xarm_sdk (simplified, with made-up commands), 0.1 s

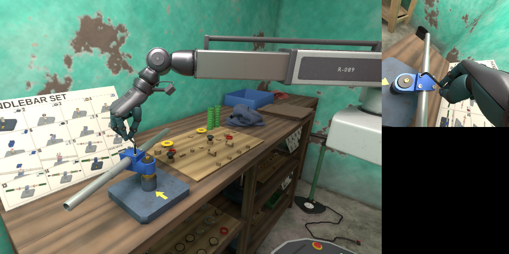R 434 711 174, 13 -1 -99, -6 100 -2, 0, tips 15 40 122, 24 55 121, 5 54 123, -8 29 64, -17 31 57. Base. Camera -169 891 433, 78 -52 -36, -55 -83 2
arm.set_servo_cartesian([433.9, 710.6, 174.1, -179.0, 7.5, -176.3])
arm.set_gripper_position(1)
arm.move_thumb(15.0, 39.7, 122.3)
arm.move_index(24.0, 55.3, 121.3)
arm.move_middle(5.4, 54.3, 122.6)
arm.move_ring(-7.6, 29.0, 64.3)
arm.move_little(-16.8, 31.1, 56.7)
base.move(0.0, 0.0, 0.0)

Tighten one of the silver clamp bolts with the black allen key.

arm.set_servo_cartesian([432.8, 703.1, 174.5, -178.9, 7.6, -183.3])
arm.set_gripper_position(0)
arm.move_thumb(16.7, 55.6, 115.4)
arm.move_index(22.8, 49.0, 119.2)
arm.move_middle(5.4, 46.5, 118.8)
arm.move_ring(-7.9, 28.9, 63.6)
arm.move_little(-16.2, 31.0, 58.1)
